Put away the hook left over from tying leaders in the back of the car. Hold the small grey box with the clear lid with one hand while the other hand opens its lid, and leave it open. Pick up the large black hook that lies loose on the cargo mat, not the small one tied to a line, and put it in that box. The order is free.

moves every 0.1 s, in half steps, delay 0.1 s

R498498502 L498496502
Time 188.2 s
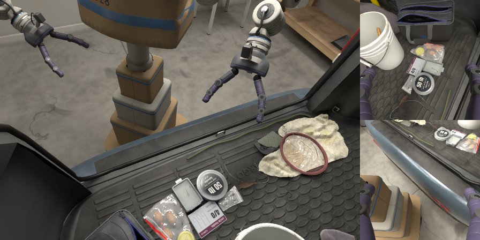C554 R416625397576560477466508406126t500426646i500574647e330597454 L540606335467564430417516554126t500575646i500426647e591541428

Le508516498
Le518542498
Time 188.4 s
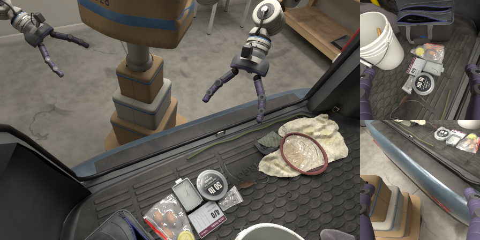C554 R416625397576560477466508406126t500426646i500574647e330597454 L540606335467564430417516554126t500575646i500426647e591541428

L501498504e524560499
Le521562493
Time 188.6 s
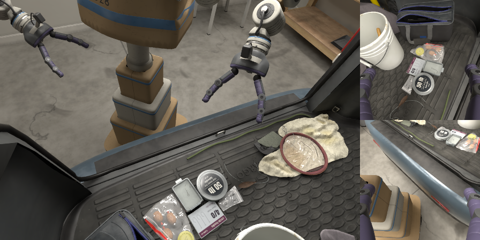C554 R416625397576560477466508406126t500426646i500574647e330597454 L539606335467564430417516554126t500575646i500426647e593545429

Le518560490
Le516558488
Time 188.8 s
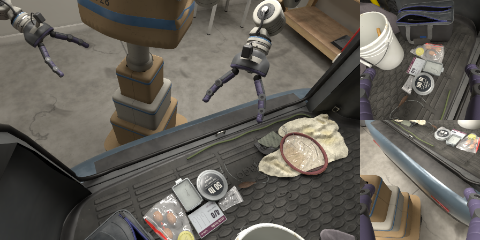C554 R416625397576560477466508406126t500426646i500574647e330597454 L540606336467564430417516554126t500575646i500426647e595552429

Le511556483
Le508554482
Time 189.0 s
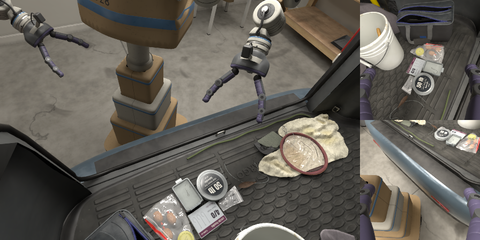C554 R416625397576560477466508406126t500426646i500574647e330597454 L540606336467564430417516554126t500575646i500426647e597558428

L498498502e506548480
Le503548477
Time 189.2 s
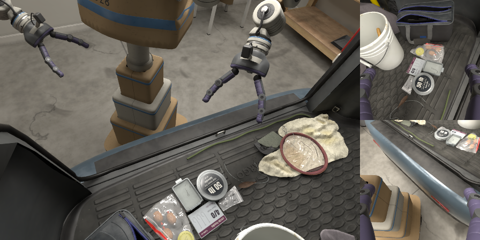C554 R416625397576560477466508406126t500426646i500574647e330597454 L540606336467564430417516554126t500575646i500426647e598564426

Le504546479
Le501540477
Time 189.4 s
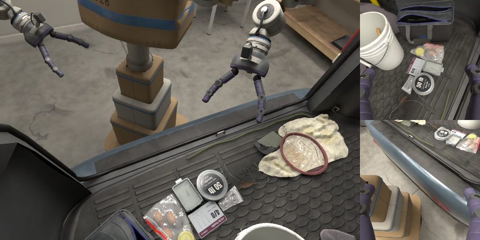C554 R416625397576560477466508406126t500426646i500574647e330597454 L540606335467564430417516554126t500575646i500426647e598569424

Le497536478
Le497534476
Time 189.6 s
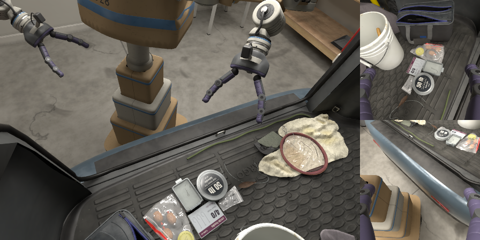C554 R416625397576560477466508406126t500426646i500574647e330597454 L540606335467564430417516554126t500575646i500426647e598573423

Rt500502500i500498500 Lt500498500i500503500e495536475
R500498502491494496500t500512500i500488500 L494498501503498503500t500488500i500512500
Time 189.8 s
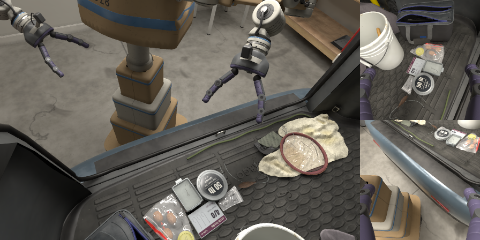C554 R416625397576560477466508406126t500426646i500574647e330598454 L540607336467564430417516554126t500575646i500426647e598577421

R503500497478484492500 L490500500506494511500t500488500i500512500
R505504495463474488500t500511500i500489500 L485506499514488519500t500489500i500511500
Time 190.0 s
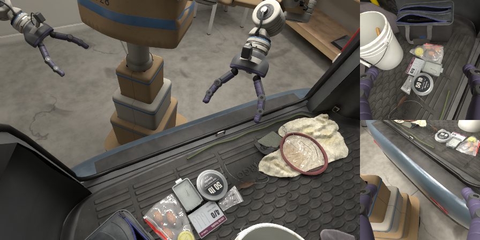C554 R416625397578558477469504405118t500432647i500567647e330598455 L539607335467564431416514553118t500568647i500433647e598580419

R505504493450468484500t500507499i500490499 L481508496518484527500t500493500i500510500
R504506491443470483500t500506500i500489500 L476510495523482530500t500494500i500504500
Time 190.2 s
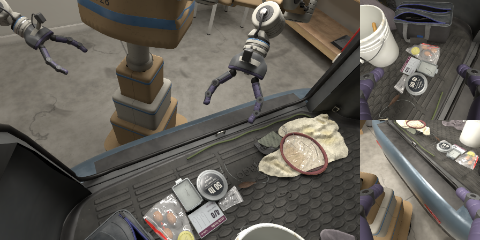C554 R417625396583551477479491403105t500439646i500561647e330600457 L538608335465565433413504550106t500561646i500439647e598579418

R508506490437472483500t500505500i500496500 L474512495525482531500t500495500i500504500e496494472
R508506490435478485500t500506500i500495500 L474514493529482531500t500502500i500503500e493498469
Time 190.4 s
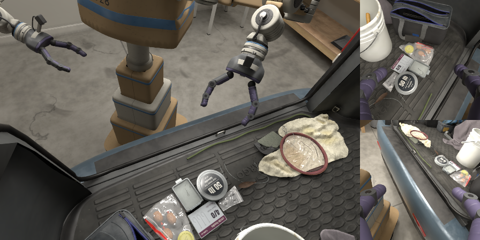C554 R418626395588541477488471405095t500443646i500554647e331603460 L535609334462567437410490543098t500557646i500443647e597578416

R508506490432484486500t500500501 L472516494531484530500t500493501i500520500e493494469
R508506490430490486500t500507501i500480499 L470514492533484530500t500499500i500502500
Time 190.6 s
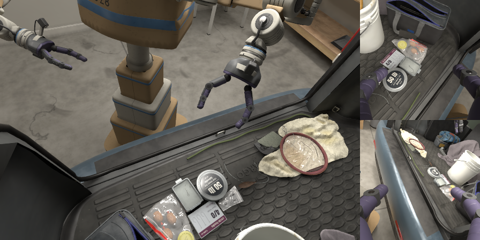C554 R419626393592530475493450414091t500446646i500553647e332607462 L532611333458569441410475536096t500558647i500445647e597578412

R509506492430494488500t500502500i500498500 L468516495536486525500t500492500i500511500
R510506492429498493500t500503499 L465516491538486523500t500501499i500492499
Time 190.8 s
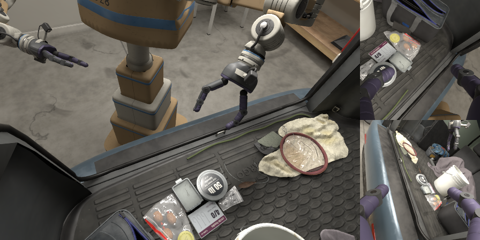C554 R420627392594520472493431428080t500447647i500544647e333610465 L529613332454571448411462527084t500554647i500453647e596576409

R510506492429502495500t500500499i500508500 L463520489541486518500
R510506492430508497500 L459522488542488514500
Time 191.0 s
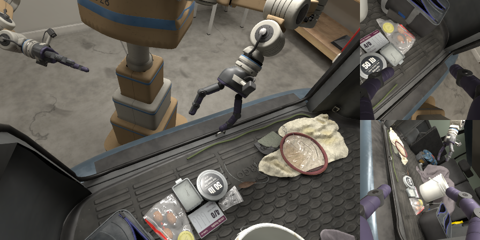C554 R421627391594510469492415448082t500449646i500548647e335613466 L525616331450575456414453517084t500552647i500452647e595574404

R509504492428514499500 L455524489544488507500i500496500
R509504492429518503500 L452524488542486497500
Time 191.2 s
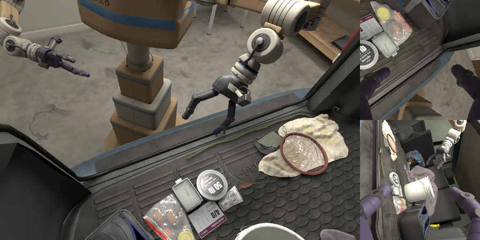C554 R422628390593501464490405471084t500449646i500550647e337616468 L521618330449579466415447505091t500554646i500447646e592572397

R509504492432520506500 L448526487540486487500
R511506494435524510500 L448528485534484476500
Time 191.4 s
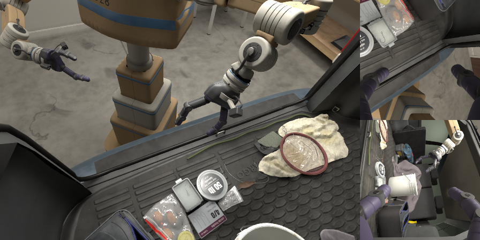C554 R423628388591493459490401496085t500449646i500550647e339619471 L516622329452584476414449492092t500554646i500446647e587569388

R511506494437526511500 L454530483526482468500e407456409
R511504494438530515500 L462528484514480462500e404450424
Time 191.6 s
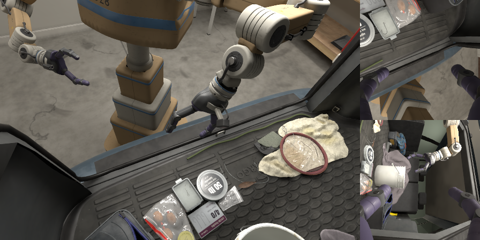C554 R424629387588486454495402520085t500449646i500550647e341622472 L511625327461591484411459482092t500554646i500446647e578566377

R510502492438532517500 L472526483501478459500e404446441
R511504494441534521500 L481526486492476461500e406452454
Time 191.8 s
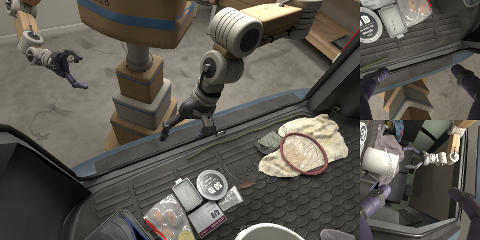C554 R425629386583480448504409541085t500449646i500550647e344625474 L508629325475596486408472473092t500554646i500446647e568560369

R511504494444536524500 L487524486486476462500e409454464
R511502494447538528500 L493524487480476463500e406458471
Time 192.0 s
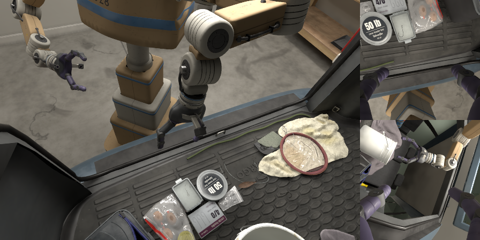C554 R426630384578475443517420558085t500449646i500550647e347628475 L506632323491598481407485466092t500554646i500446647e559555365

R511502494449538529500 L497524486476476466500e407472475
R511502494450540533500 L499522488473476471500e411488478
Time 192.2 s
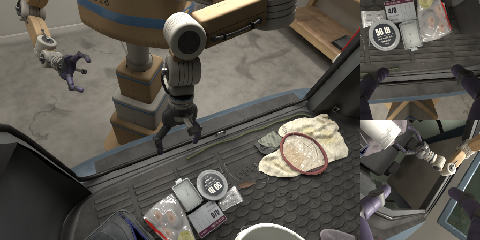C554 R427630383573472438533435568085t500449646i500550647e349630476 L506635321505596474409494459092t500554646i500446647e550551362

R511504494454540534500 L502520489473480477500e419494485
R509502494461534529500 L504516491478484482500e432496490
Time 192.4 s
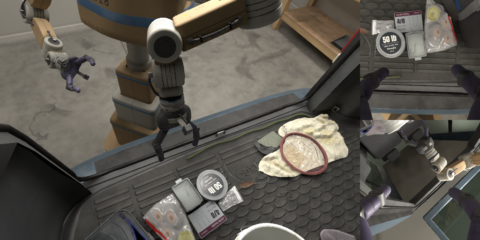C554 R428631382568469433550452573085t500449646i500550647e352632477 L506637320517593466412498452092t500554646i500446647e541549360

R507500496470526523500 L503510495483488487500
R504500499483516514500 L502504500490494492500
